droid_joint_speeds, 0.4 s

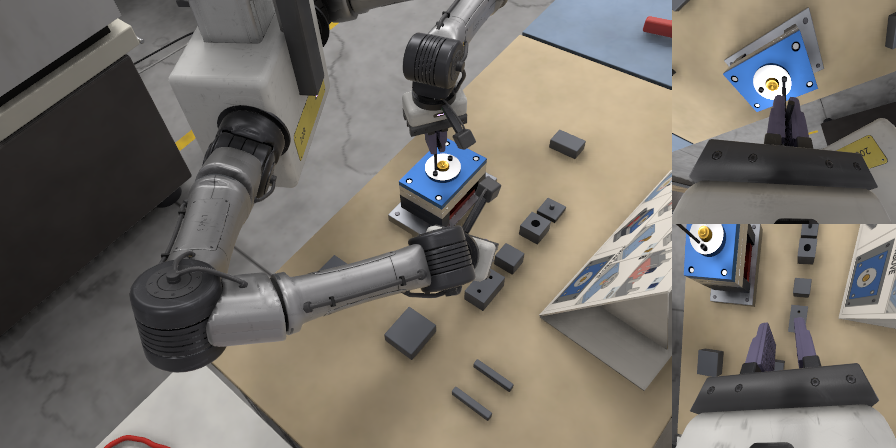R joints -21 114 18 119 143 -48 122, 430 -303 179, 16 63 -76, 97 -24 0, 26. L joints 102 2 -80 106 104 -96 -141, 351 -102 197, 0 -1 -100, -91 -41 0, 4. Torso joints 243. Base. Camera 459 -827 967, -25 55 -80, 96 22 -15

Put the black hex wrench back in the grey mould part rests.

[0.00, 0.00, 0.00, 0.00, 0.00, -0.01, 0.00, 0.72, 0.03, 0.04, -0.06, -0.11, 0.03, 0.32, 1.32, 1.00, -0.002, 0.000, 0.000, 0.000]
